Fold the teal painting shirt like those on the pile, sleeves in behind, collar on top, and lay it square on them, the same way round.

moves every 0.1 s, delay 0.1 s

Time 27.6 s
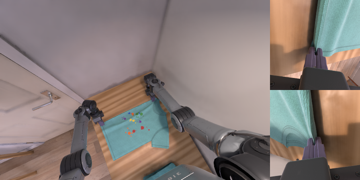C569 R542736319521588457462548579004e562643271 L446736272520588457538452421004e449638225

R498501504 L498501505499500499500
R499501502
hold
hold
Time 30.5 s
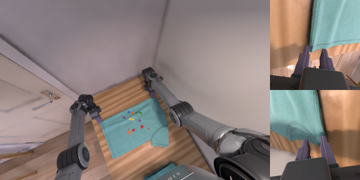C568 R540727325522587455462550578025e560640275 L443728278522587455537450422025e448635229

R500500500
hold
hold
hold
R501499497501500500522 L502499497501500501522
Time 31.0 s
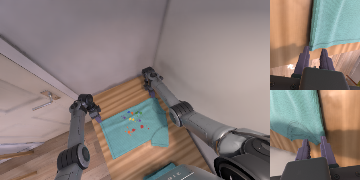C568 R539727325522587455462550578025e560640275 L443727278522587455537450422025e448635229

R503498494503500501500 L504497494502500502500
R505498489503500502500 L507498489503500502500
R506497488504500502500 L507497488504500501500
R505496488505500502500 L507496487504500502500
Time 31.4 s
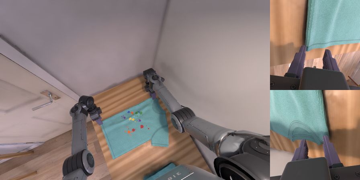C569 R541726322520589459461546580042e562644269 L445726275519589458538454420046e452640223

R506496486505500503500 L507496487505500503500
R507496485505500503500 L508497485505500502500
R508497484505500503500 L509498483505500502500
R508498483506500503500 L509498482506500503500
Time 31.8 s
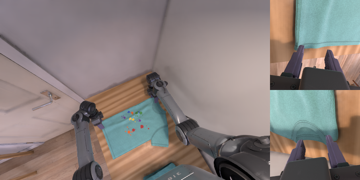C568 R544724316516593466460538583047e568649256 L448724269516592466540462417047e460646212

R509498482507500503500 L510498481506500503500
R509499481506500503500 L510499480506500503500
R509500481506500503500 L510500480506500503500
R510501480506500503500 L509501480506500503500
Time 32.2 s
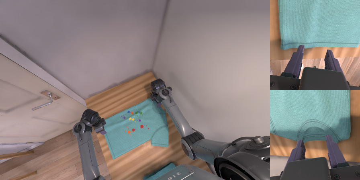C569 R548723308512596475458527587047e574651242 L452723261512596475542472413047e468650198

R510501478506500503500 L510501478506500503500
R510501479506500502500 L510501478506500503500
R510502479506500502500 L510502478506500502500
R510502480505500503500 L510502479506500502500
